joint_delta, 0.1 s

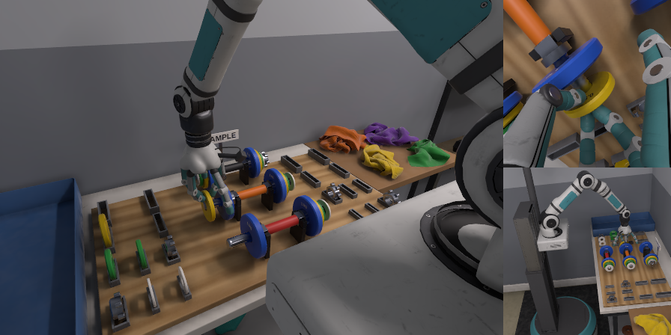R joints -15 45 98 -3 37 -73, 593 139 122, 0 -3 -100, 0 100 -3, 14, tips 0 -16 146, 89 -29 145, 8 12 145, -8 12 146, -89 -29 145. Torso joints 777. Base. Camera -9 324 561, 76 -41 -50, -46 -89 1

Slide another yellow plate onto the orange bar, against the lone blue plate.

R484506488448520557522t500486499i516495491m507509501r491511500l484495491 B500500500
